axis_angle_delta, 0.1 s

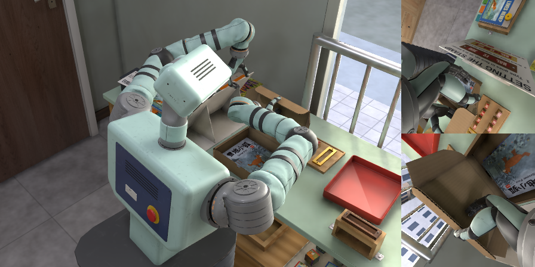R 606 120 214, 99 4 15, 15 1 -99, 46, tips 13 8 104, 18 67 105, 4 66 105. L 584 285 254, 54 -15 -83, 81 -18 56, 37, tips 13 -14 104, 17 -64 105, 3 -64 106. Base. Camera -442 -666 1139, 51 58 -63, 75 -66 0

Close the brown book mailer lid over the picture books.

right position: 0.2 0.0 -0.1; rotation: -0.45 0.24 -0.86 0.2; gripper: 2.9; thumb: -0.1 0.8 0.0; index: 0.0 0.3 0.1; middle: 0.0 0.0 0.0
left position: 0.1 0.0 0.0; gripper: 3.7; thumb: 0.1 0.0 0.0; index: 0.0 0.0 0.0; middle: 0.0 0.0 0.0
base: 0.0 0.0 0.0
